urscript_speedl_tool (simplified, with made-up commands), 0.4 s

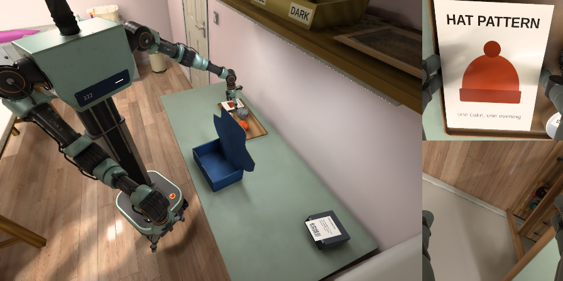R -187 824 281, 0 100 0, 61 0 79, 126, tips 0 -75 146, 12 74 147, -12 74 147. L 139 898 1205, 13 99 6, 32 2 -95, 103, tips 0 59 146, 12 -61 147, -12 -62 145. Base. Camera 925, -2 73 68, 100 2 0

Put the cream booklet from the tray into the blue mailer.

right: speedl(in_tool([0.000, 0.000, 0.000, 0.00, 0.00, 0.00]), a=5)
right: rq_move(0)
right: set_thumb([0.000, 0.000, 0.000])
right: set_index([0.000, 0.000, 0.000])
right: set_middle([0.000, 0.000, 0.000])
left: speedl(in_tool([0.010, -0.001, -0.053, 0.00, 0.00, 0.00]), a=5)
left: rq_move(57)
left: set_thumb([0.000, 0.000, 0.000])
left: set_index([0.000, 0.000, 0.000])
left: set_middle([0.000, 0.000, 0.000])
set_base([0.000, 0.000, 0.000])
